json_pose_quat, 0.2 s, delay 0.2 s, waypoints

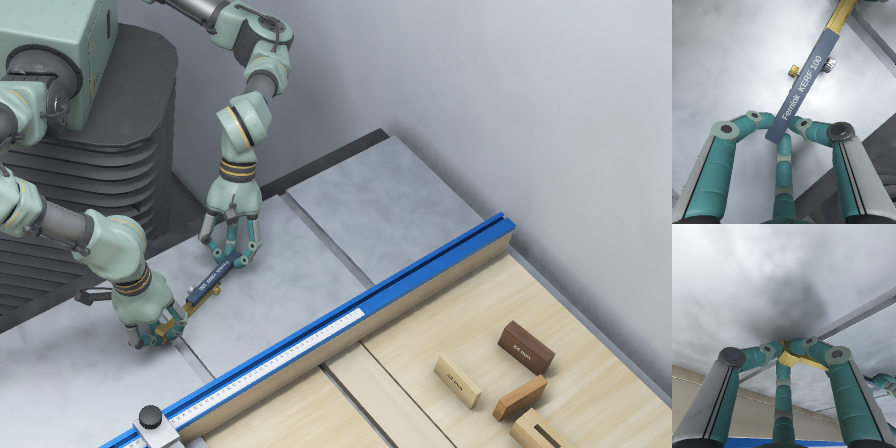R 309 -470 22, 28 7 -96, 40 90 18, 12, tips 0 -11 145, 14 8 146, -14 7 146. L 390 -291 22, 4 -43 -90, -85 -49 20, 17, tips 0 14 145, 18 -10 146, -13 -7 145. Camera 487 -1481 1540, 4 65 -76, 99 10 14
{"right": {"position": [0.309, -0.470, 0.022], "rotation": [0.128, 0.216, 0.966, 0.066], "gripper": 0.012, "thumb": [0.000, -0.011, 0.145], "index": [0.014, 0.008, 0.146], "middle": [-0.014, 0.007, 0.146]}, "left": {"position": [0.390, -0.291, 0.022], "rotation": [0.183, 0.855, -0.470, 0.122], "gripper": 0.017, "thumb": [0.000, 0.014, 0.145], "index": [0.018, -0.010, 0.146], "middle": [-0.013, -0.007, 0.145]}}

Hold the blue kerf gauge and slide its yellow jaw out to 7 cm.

{"right": {"position": [0.305, -0.479, 0.021], "rotation": [0.128, 0.216, 0.966, 0.065], "gripper": 0.000, "thumb": [0.000, -0.002, 0.141], "index": [-0.002, 0.001, 0.138], "middle": [0.001, 0.000, 0.138]}, "left": {"position": [0.391, -0.291, 0.022], "rotation": [0.183, 0.857, -0.467, 0.121], "gripper": 0.003, "thumb": [0.001, 0.012, 0.144], "index": [0.009, -0.004, 0.141], "middle": [-0.009, -0.008, 0.143]}}
